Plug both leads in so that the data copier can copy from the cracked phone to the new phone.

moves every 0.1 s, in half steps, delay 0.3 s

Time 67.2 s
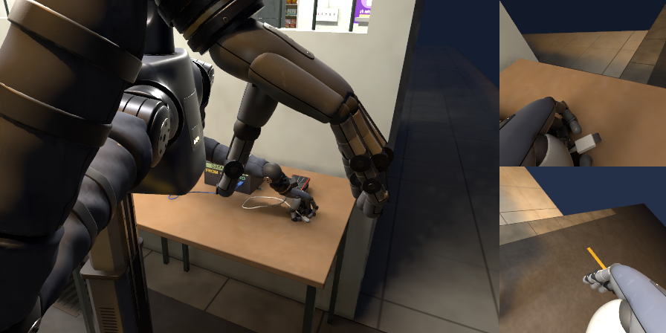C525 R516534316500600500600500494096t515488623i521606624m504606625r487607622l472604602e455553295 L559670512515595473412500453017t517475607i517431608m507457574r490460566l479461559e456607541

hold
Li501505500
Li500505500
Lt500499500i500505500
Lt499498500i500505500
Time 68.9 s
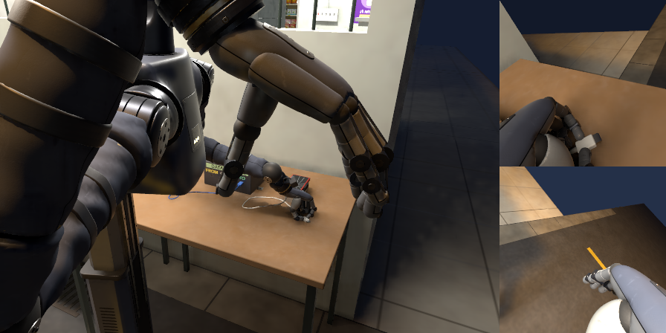C525 R516534316500600500600500494096t515488623i521606624m504606625r487607622l472604602e455553295 L559670512515595473412501453004t518467607i518441608m507456569r490460561l479460555e456606541

L450450472500470500500
L434462478500464500500m500500497r500499498l500499498
L428472484500464500500
L430480490500462500500
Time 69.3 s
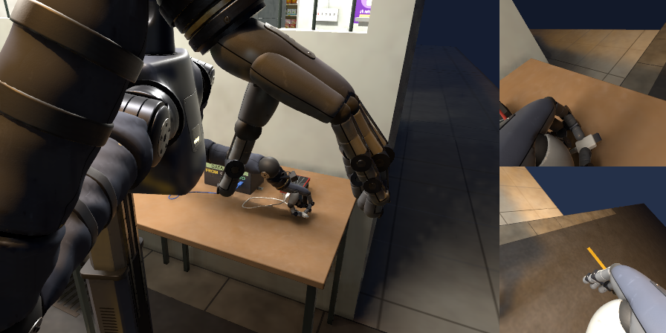C525 R516534316500600500600500494096t515488623i521606624m504606625r487607622l472604602e455553295 L554661507517595475418500443004t519467607i518441608m507456566r490460558l479460553e452608538

L430484494500462502500m500499499r499499499l500499499e438504440
L432486500500462502500e440498444
L432488506500462500500e442494444
L434490514502462500500r500498499e444488446
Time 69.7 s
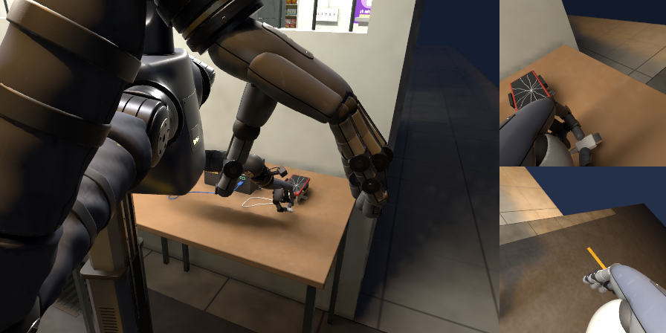C525 R516534316500600500600500494096t515488623i521606624m504606625r487607622l472604602e455553295 L539655505524595480437500422004t519467607i518441608m507456563r490459557l478459552e437611525

L436492520502462500500e448484450
L438494526500462500500e456480470
L438496532500462502500e466476494
L440498536500464502500e470474506
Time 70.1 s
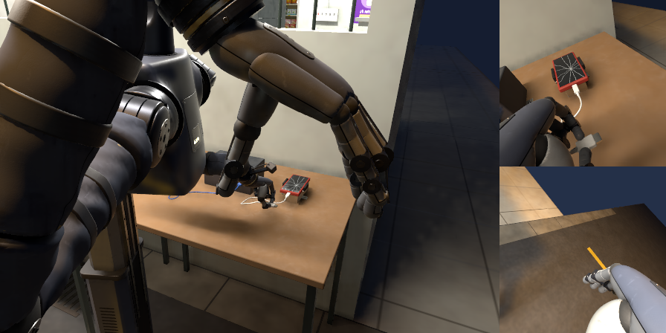C525 R516534316500600500600500494096t515488623i521606624m504606625r487607622l472604602e455553295 L525652507529595488461500408004t519467607i518441608m507455563r490458556l478458551e425609514

L442498536500464500500e474474510
L442496534500462500500e472476496
L440496536500462502500e476476500
L440496534500462502500e476476504
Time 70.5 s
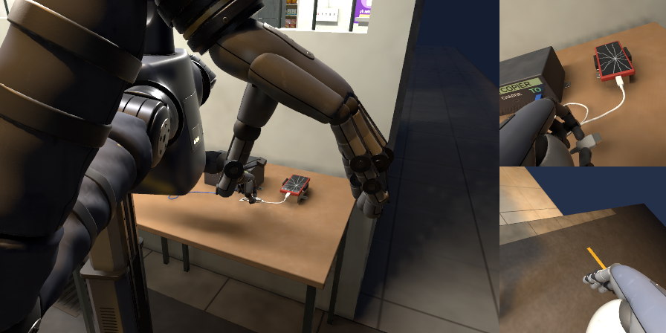C525 R516535316500600500600500494096t515488623i521606624m504606625r487607622l472604602e455553295 L511651514531595496489500401004t519467607i518441608m507455563r490457556l478458551e416604511

L442496534500462500500e476476496
L442496536500462500500e478474504
L440498536500464502500e480476502
L442498538502464502500e482480500
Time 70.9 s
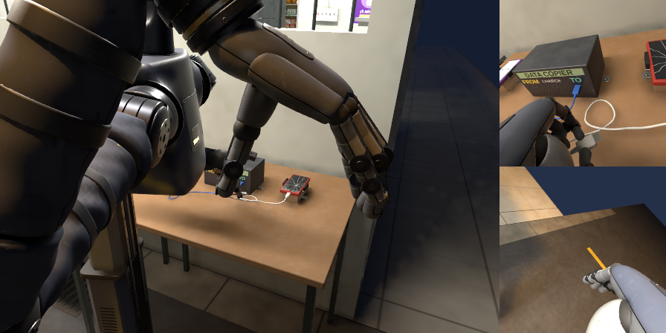C525 R516534316500600500600500494096t515488623i521606624m504606625r487607622l472604602e455553295 L498650522531595505518499402004t519467607i518441608m507455563r490457556l478458551e410598511

L446500540502462500500e486480508
L450502544500462500500e490484502
L452506548500462502500e490494486
L454510552500462502500e494502480
